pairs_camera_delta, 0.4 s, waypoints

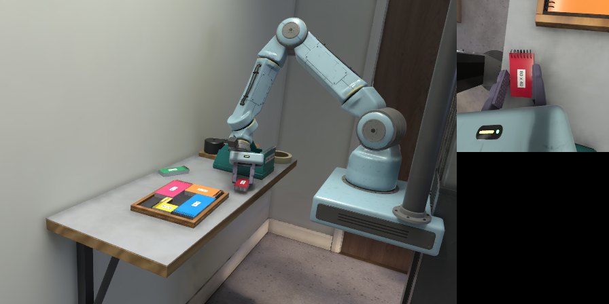R 24 84 1144, -11 92 -37, -99 -10 6, 40. Camera 1229, 9 -96 -28

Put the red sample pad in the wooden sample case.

position x=-56 y=-26 z=-49 rotation rx=-0.1 ry=+1.3 rz=+0.3 grip=-9
